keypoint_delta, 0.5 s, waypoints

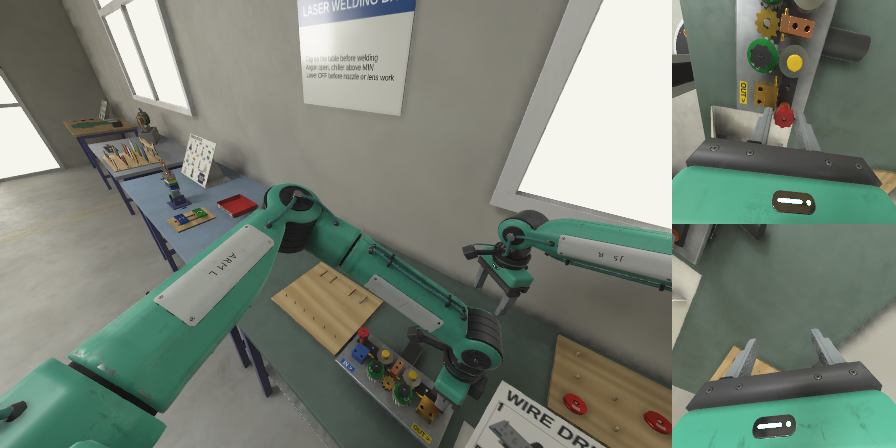R 392 497 416, 0 100 0, -11 0 99, 78. L 230 584 229, 0 100 -1, 67 1 74, 34. Base. Camera 688, 0 55 84, 100 0 0

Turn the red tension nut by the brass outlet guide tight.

R500500499499500502499499502 L501500500483500510516499489 B500500500
